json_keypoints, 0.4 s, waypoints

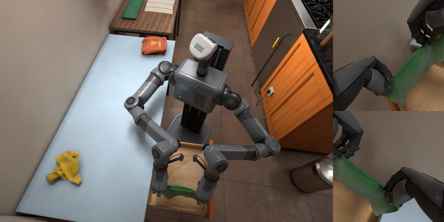R 646 93 938, 0 0 -100, 92 39 0, 3, tips 17 42 121, 25 60 125, 6 61 124, -13 56 121. L 588 256 939, 0 0 -100, -99 -15 0, 1, tips 18 -42 121, 25 -60 125, 6 -59 124, -13 -53 121. Base. Camera 777 167 1841, -48 -25 -84, -49 87 2
{"right": {"points": [646.0, 93.1, 1058.0, 635.2, 88.7, 938.0, 656.3, 97.6, 937.9], "thumb": [17.5, 41.5, 121.1], "index": [24.7, 60.5, 124.5], "middle": [5.6, 61.4, 124.1], "ring": [-13.4, 55.9, 120.9]}, "left": {"points": [588.2, 256.1, 1058.5, 577.8, 254.6, 938.5, 598.9, 257.7, 938.6], "thumb": [18.1, -41.7, 121.4], "index": [24.6, -59.8, 125.0], "middle": [5.6, -59.1, 124.5], "ring": [-13.1, -53.2, 121.2]}, "base": [0.0, 0.0, 0.000]}

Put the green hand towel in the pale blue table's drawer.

{"right": {"points": [653.2, 96.2, 952.3, 658.3, 98.4, 832.0, 676.6, 105.9, 834.6], "thumb": [19.5, 61.3, 112.1], "index": [23.7, 44.6, 118.5], "middle": [5.6, 55.2, 121.7], "ring": [-13.5, 56.5, 120.9]}, "left": {"points": [595.4, 260.2, 953.0, 600.0, 265.7, 832.8, 619.6, 268.6, 835.3], "thumb": [20.1, -61.3, 112.3], "index": [23.7, -44.0, 118.5], "middle": [5.6, -51.0, 120.6], "ring": [-13.2, -53.5, 121.2]}}
